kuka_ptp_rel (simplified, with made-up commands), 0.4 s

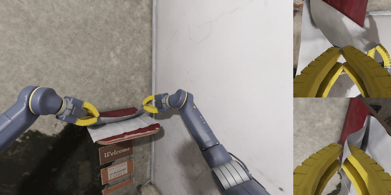R joints 72 12 -24 64 -138 71 49, 900 -76 1299, 69 66 -29, -20 -20 -96, 0. L joints 75 38 -43 100 -139 87 80, 741 169 1295, 68 -50 -53, 42 -32 85, 0. Camera 113 -9 1536, 97 -9 -24, -9 -100 0

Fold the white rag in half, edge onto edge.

R: PTP_REL {A1 -5.84, A2 4.15, A3 -0.50, A4 9.79, A5 0.30, A6 2.34, A7 1.97}
R: GRIP(0.0)
L: PTP_REL {A1 -6.97, A2 1.65, A3 1.92, A4 9.10, A5 -2.41, A6 -3.34, A7 4.92}
